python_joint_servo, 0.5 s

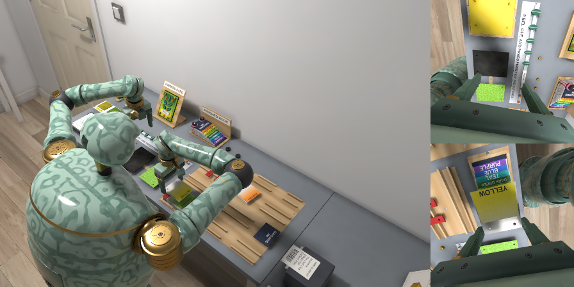R joints 107 5 -93 108 -121 106 -21, 385 43 79, 0 -1 -100, -100 -1 0, 80. L joints 108 64 -78 116 144 -129 0, 463 306 161, 1 0 -100, 99 -16 1, 88. Torso joints 212. Base. Camera -183 -674 1096, 56 49 -67, 66 -75 0
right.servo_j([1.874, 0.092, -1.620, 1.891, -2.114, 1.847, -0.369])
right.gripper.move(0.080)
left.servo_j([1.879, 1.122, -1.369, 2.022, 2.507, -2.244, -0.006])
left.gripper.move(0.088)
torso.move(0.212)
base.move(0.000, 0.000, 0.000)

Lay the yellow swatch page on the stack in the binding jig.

right.servo_j([1.859, 0.070, -1.632, 1.874, -2.127, 1.833, -0.359])
right.gripper.move(0.075)
